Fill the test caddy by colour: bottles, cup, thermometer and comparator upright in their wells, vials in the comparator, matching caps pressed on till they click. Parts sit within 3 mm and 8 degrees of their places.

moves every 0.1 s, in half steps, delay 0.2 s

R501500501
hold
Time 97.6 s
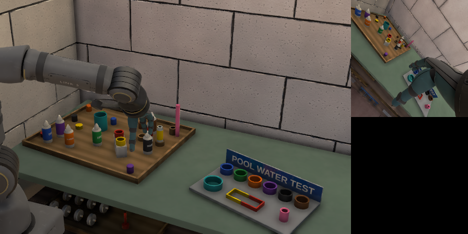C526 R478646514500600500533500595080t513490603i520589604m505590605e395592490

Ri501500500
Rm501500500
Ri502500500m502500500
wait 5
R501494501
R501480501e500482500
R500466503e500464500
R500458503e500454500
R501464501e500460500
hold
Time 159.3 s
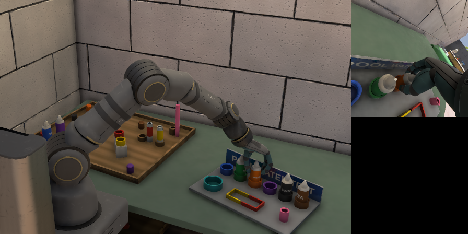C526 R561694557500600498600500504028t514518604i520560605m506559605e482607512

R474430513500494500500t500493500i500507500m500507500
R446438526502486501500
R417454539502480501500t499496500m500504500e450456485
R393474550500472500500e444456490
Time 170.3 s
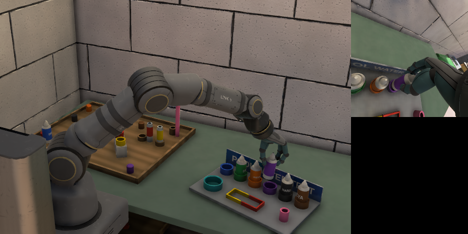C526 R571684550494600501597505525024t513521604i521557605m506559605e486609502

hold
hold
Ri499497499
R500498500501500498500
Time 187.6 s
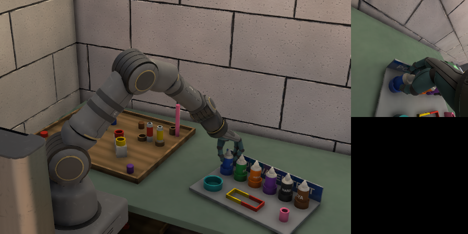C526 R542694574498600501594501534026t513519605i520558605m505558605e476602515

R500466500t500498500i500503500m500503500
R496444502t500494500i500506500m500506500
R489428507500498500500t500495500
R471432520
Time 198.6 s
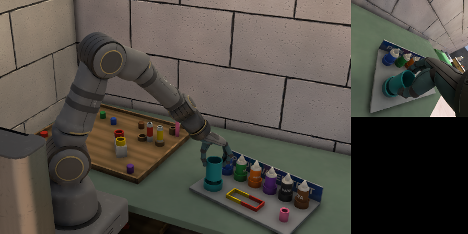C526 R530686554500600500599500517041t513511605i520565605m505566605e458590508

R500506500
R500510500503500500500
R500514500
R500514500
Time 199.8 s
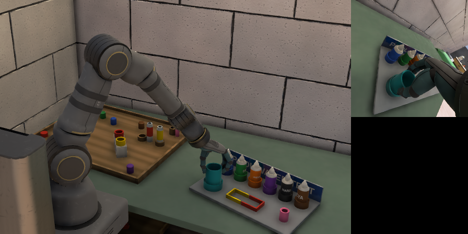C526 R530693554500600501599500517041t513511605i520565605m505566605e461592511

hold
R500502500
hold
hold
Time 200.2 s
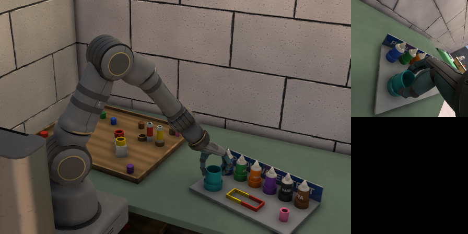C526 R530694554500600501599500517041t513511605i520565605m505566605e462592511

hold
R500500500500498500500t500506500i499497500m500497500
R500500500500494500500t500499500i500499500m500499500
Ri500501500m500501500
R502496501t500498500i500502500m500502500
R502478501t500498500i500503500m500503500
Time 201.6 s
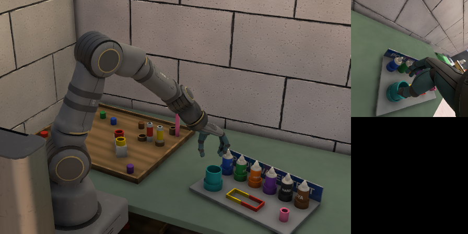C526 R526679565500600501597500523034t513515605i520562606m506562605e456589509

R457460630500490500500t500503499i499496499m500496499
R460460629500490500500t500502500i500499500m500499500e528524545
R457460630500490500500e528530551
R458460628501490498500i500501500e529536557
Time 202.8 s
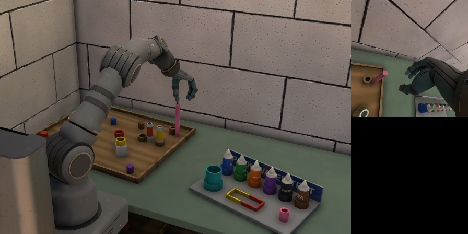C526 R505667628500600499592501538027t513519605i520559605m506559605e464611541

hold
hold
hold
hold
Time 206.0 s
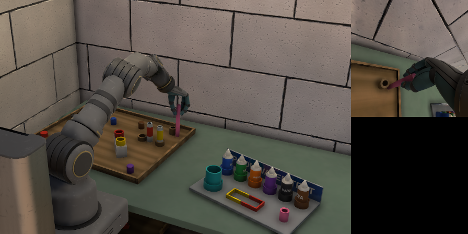C526 R503683635500600500591500541009t513527605i520549606m506549606e464618547

R500498500t501514496i499496498m499496498
R500488500t501512496i499494498m499495497
R500474500t501510497
R501458498m500495498
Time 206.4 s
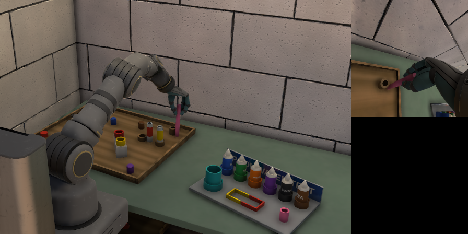C526 R503683635500600500591500540007t513531604i520551605m505550605e464618547

R501450498
R501452498
R500460500
R501474498
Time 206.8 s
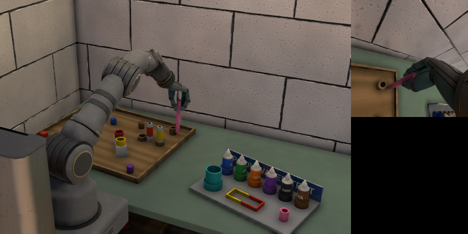C526 R503677635500600500591500540006t513531604i520551606m505549605e464616546

hold
hold
hold
hold
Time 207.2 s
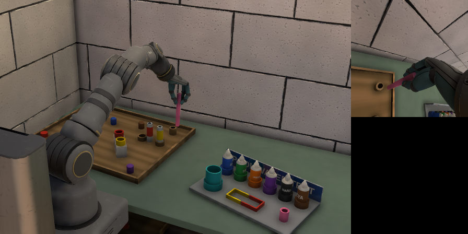C526 R503673635500600500591500541006t513531604i520551606m505549605e463615545

R511490483500502500500
R523480465500504500500e514474470
R539466436500506500500
R551460415500508500500
R562460398500510500500
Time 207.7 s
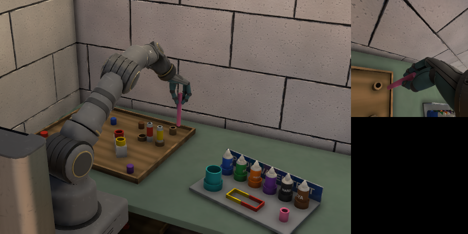C526 R505671631500600500592500539006t513531604i520551606m505549605e465612541

R566466389500510500500
R569472383500510500500i498492498m500496499
R570478382500510500500
R571478380500510500500
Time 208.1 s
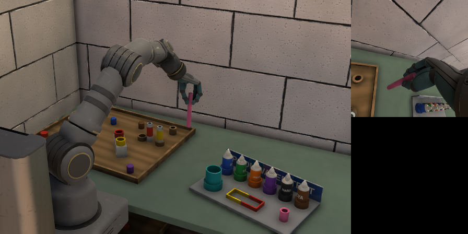C526 R515665615501600501594499535006t513531604i520551606m505549605e466601528

R571480383500510500500
R571480383500512500500
R570480384500512500500e491476441
R566482389500510500500
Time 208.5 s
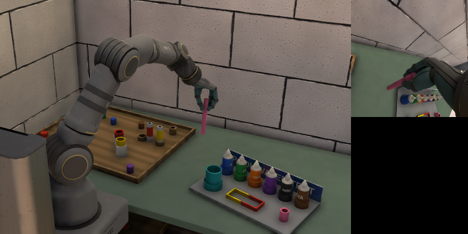C526 R528661592501600501596499528006t513530604i520550606m505549605e464595517

R563486394500510500500
R559494401500508500500
R559500401498510499500
R563506397498510499500
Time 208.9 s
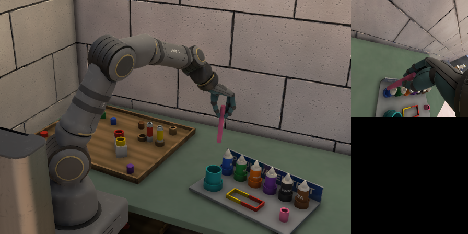C526 R538659576501600501597499523006t513530604i520550606m505549605e462592509

R566508389498510499500
R570512384500510500500
R570512384500510500500
R571514383501510498500
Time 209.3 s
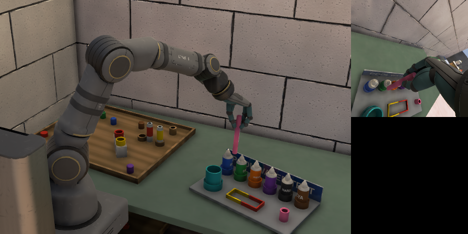C526 R549660559502600501598498518006t513530604i520550606m505549605e463591504

R571514383501510498500
R570516382501510498500
R569522383500512500500e537522460
R565536391498510499500
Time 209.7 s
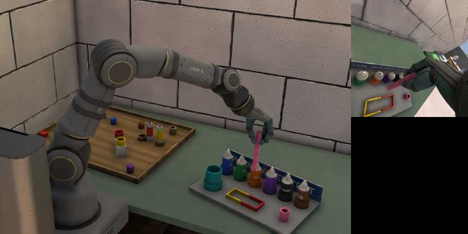C526 R561662539502600501599498512006t513530604i520550606m505549605e467593499

R560548400498510499500
R548548421500508497500
R535540441
R519524467
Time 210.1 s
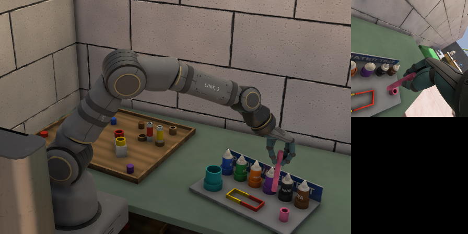C526 R571668521502600501600498506006t513530604i520550606m505549605e474598493

R510512485500502500500
R503502497
hold
hold
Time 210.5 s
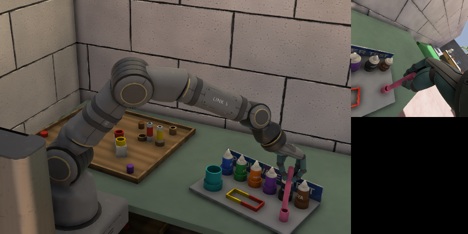C526 R575672514503600501600497504006t513530604i520550606m505549605e476599492

hold
hold
R499500504
hold
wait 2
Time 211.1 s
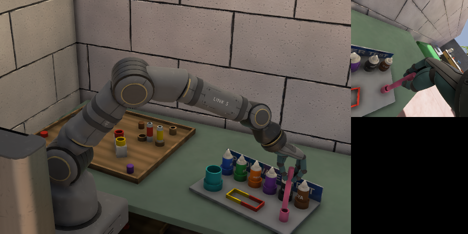C526 R575672515503600501600497504006t513530604i520550606m505549605e476599492

R499504502501500498500
R499510502503500497500
R500514500
R502514501
R502514501t500509497i499492496m501497498
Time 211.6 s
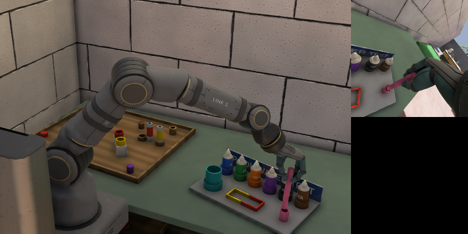C526 R575674515504600502600496504006t513530604i520550606m505549605e476599492

R502514501
R499516502
R499522502
R499526502
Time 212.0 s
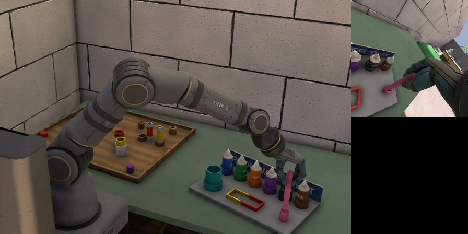C526 R575676515504600503600496504007t512530604i520549605m506549605e477600492

R502528501
R502528501t503510497i498493498
R499526502
R499518502
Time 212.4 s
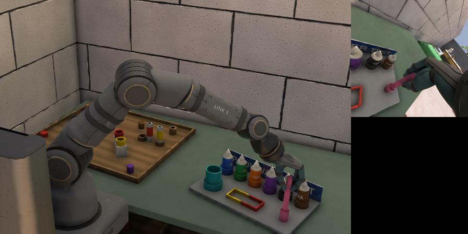C526 R575681515504600503600496504007t511530604i520549605m506550605e478601493

hold
hold
hold
R500502500500496500500t501505499i499496499m500498500
R500500500500494500500t500499500i500500501m500499500
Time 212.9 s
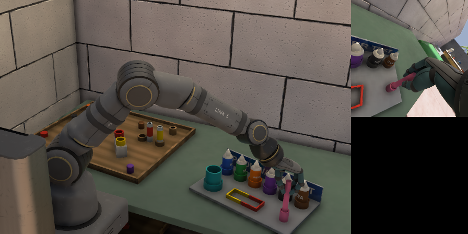C526 R575683515504600502600496504007t512530604i520549605m506549605e479601494

Ri500501500m500501500
R502498501t500498500i500502500m500502500
R502480501t500498500i500502499m500503500
R502456501t500498500i500503500m500504500
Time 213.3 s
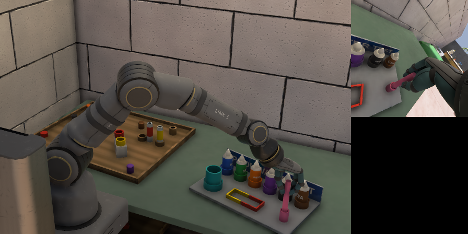C526 R575683515504600503600496507010t512528605i520551606m506550605e479602492

R499430502t500494500i500506500m500506500
R493416505t501498500i500502500m500502500
R476428520499498502500t501494500i500506500m500506500
R454448538t501490500i500510500m500510500
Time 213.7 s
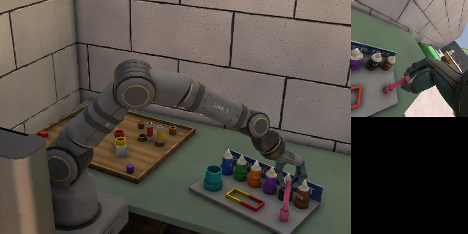C526 R575674515504600503600495506019t512524605i520556605m506556605e476599491

R427476559499498504500t500486500i500514500m500514500e447464519
R405494573499496504500
R393504581499496504500
R390508586499496504500
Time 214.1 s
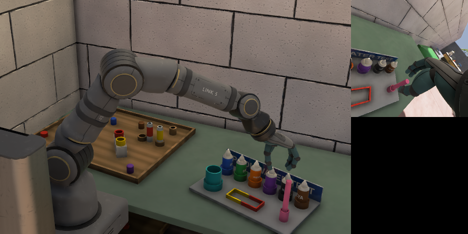C526 R564667523503600502600497508043t512512605i521568606m506568605e467593494

R388508587499496507500
R390510586
R388510585499496507500
R390510586498496506500
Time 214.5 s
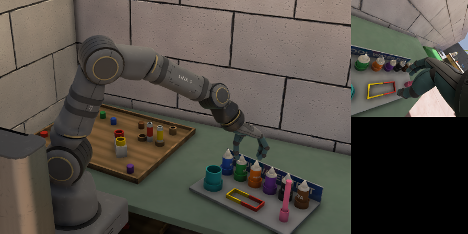C526 R546669537500600502599499510047t512509605i521570605m506570605e456588500

R390508586498496506500
R390508586498496506500
R390508586
R390510586499496507500
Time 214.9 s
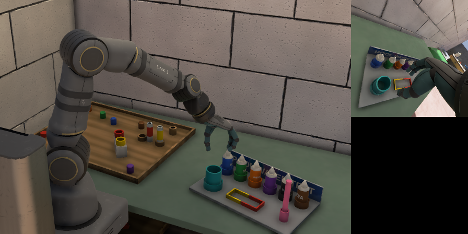C526 R527670552498600501599502512048t512509605i521570605m506570605e447586503

R390508586
R390510586499496507500
R390508586498496506500
R390508586498496506500
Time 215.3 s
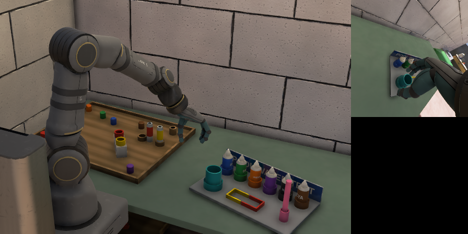C526 R508672566495600500599505514048t512509605i521570605m506570605e443586505

R390508586499496504500
R390510586501496506500e533510529
R390510586501496506500
R390510586499496507500
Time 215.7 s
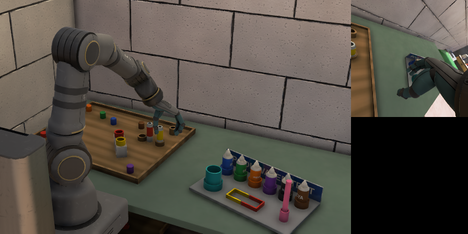C526 R489673580492600499598508517048t512509605i521570605m506570605e445587509

R390510586498496506500
R391516584498496506500
R398532579499496504500
R405546573499496504500
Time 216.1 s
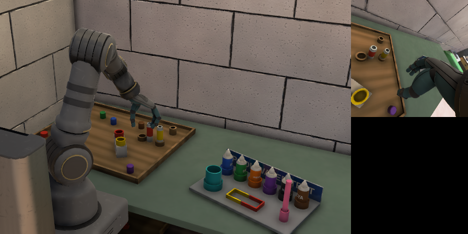C526 R470675595489599498598511519048t512509605i521570605m506570605e452590518

R425550558
R445542543500498503500
R470526525
R486512512
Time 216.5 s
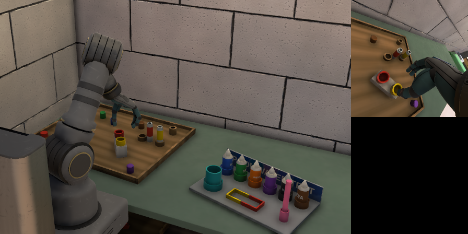C526 R456682605487599497597513520048t512509605i521570605m506570605e455597531

hold
hold
hold
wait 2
R504500498
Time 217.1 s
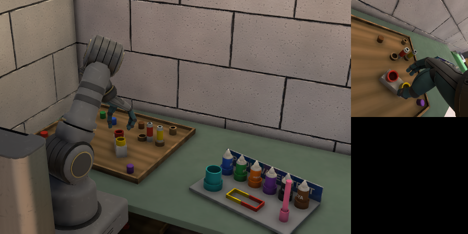C526 R454684607487599497597514520048t512509605i521570605m506570605e455599533

hold
hold
R501498498
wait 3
R502512501
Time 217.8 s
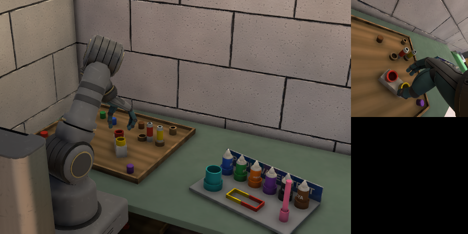C526 R454684607487599497597514520048t512509605i521570605m506570605e455598532

R502524501500498500500
R502540501e513516516
R501550498
R501556498
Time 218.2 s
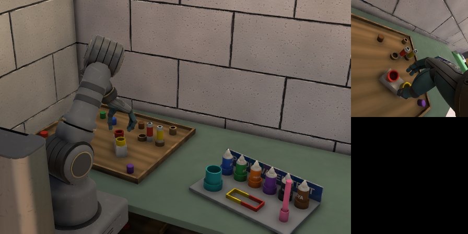C526 R454687607487599497597514521048t512509605i521570605m506570605e456600534

R501554498t500503500i499497500m499497500
R500544500t501505500i499498500m499498500
R500534500t501511499i499496500m500495499
R502520501t500502500i500499500m500499500
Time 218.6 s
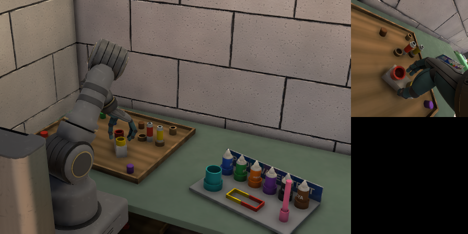C526 R454696607487599497597514521044t512511605i520568605m505568605e457603537

Rt500498500i500499500m500499500
hold
Rt500502500i500497500m500497500
Rt500505500i500495500m500495500
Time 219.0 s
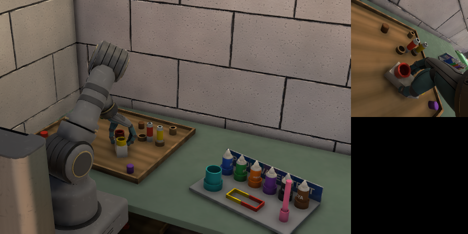C526 R454699607487599497597514521040t513513605i520566605m505566605e457604539

Rm500495500
Rt500504500i500495500m500495500
Ri500498500m500499500
Rt501510498i500496499m500496499
Rt501518495i499493498m500493497
Rt501520495i499491498m500492497
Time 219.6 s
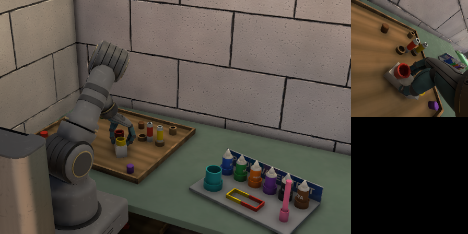C526 R454699607487599497597514521033t513517605i520562606m505562605e457604539

R501496498t501519495i499489498m500490497
R501484498
R501468498
R501458498i499490498
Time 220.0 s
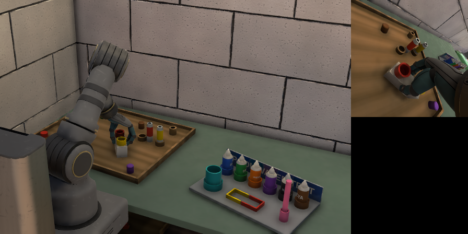C526 R454699607487599497597514521030t513519604i520562605m506562605e457604538

R500458500
R502470501
hold
hold
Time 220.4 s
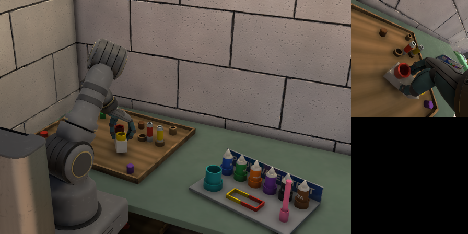C526 R454693607487599497597514521030t513518604i520561605m506562605e456601536

hold
R501498498
hold
R507492495500504500500
R517484488500512500500
R532472477500524500500
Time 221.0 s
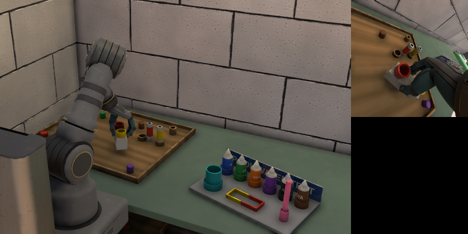C526 R454691607487599497597514521030t513518604i520561605m506562605e456601535

R549462465500534500500e507482469
R562462455500544500500
R567470449500548500500
R568480447500550500500
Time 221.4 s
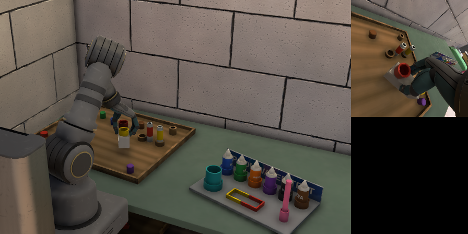C526 R460687603486599499599514507030t513518604i520561605m506562605e457598531

R569488450500550500500
R569490450500550500500
R570492448498550499500
R570492448498550499500
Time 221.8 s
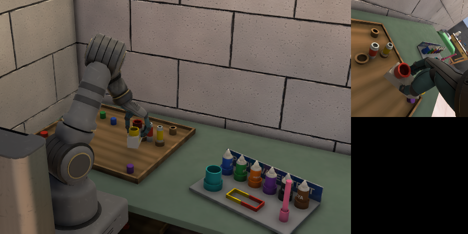C526 R471684594487599503597514479030t513518604i520561605m506562605e457596526

R570492448498552499500t503519495
R570492448500552500500
R570492448500552500500e520502485
R570492448500550500500e523504488
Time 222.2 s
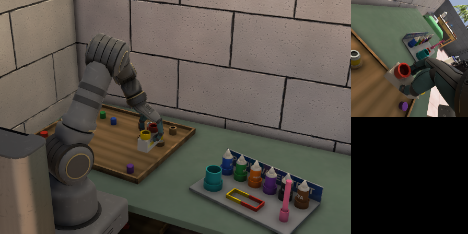C526 R483682586489599507586513451030t513518604i520562605m506562605e459595524

R569492450500550500500
R569492450500550500500
R567492449498550499500
R569492450498550499500
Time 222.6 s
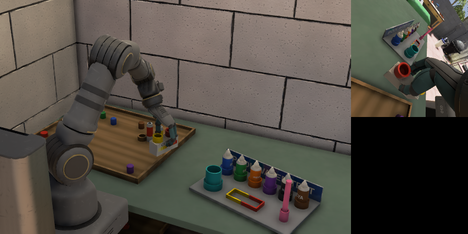C526 R495681577491599510568514428030t514518604i520562605m506561605e462596522

R569492450498550499500
R570492448498550499500
R569492450500550500500
R569494450500550500500
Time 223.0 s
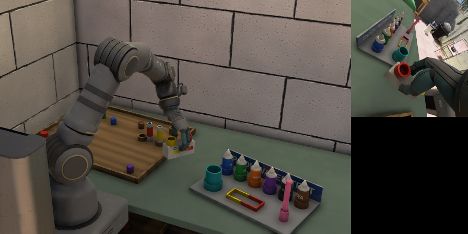C526 R506680569495599512544513411030t514518604i520562605m506561605e466597521

R569496450500550500500e538522492
R567498449498552499500t500519495m499491497
R567498449498552499500
R569498450500550500500
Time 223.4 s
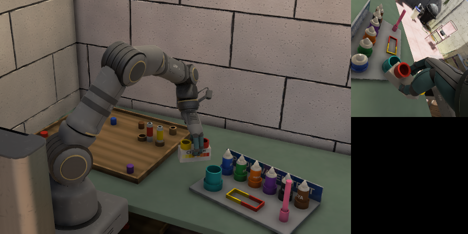C526 R518679560498599513517513402030t514518604i520562605m506561605e472600520

R569500450500550500500
R569500450500550500500
R569500450498550499500
R569500450498550499500
